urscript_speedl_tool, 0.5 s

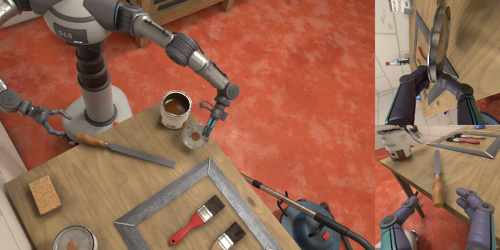R -257 888 438, 90 38 -20, -21 -1 -98, 48, tips 0 -30 96, 8 29 97, -8 30 97. L 218 887 447, -38 49 -79, 23 87 43, 0, tips 0 1 95, 8 -6 97, -8 -6 97. Camera 1772, 15 87 47, 99 -17 0

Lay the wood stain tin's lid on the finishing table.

speedl(in_tool([0.000, 0.000, 0.001, 0.00, 0.00, 0.00]), a=5) # right
rq_move(106) # right
set_thumb([0.000, 0.000, 0.000]) # right
set_index([0.000, 0.000, 0.000]) # right
set_middle([0.000, 0.000, 0.000]) # right
speedl(in_tool([-0.003, 0.067, 0.040, -0.18, 0.11, 0.04]), a=5) # left
rq_move(255) # left
set_thumb([0.000, 0.000, 0.000]) # left
set_index([0.000, 0.000, 0.000]) # left
set_middle([0.000, 0.000, 0.000]) # left
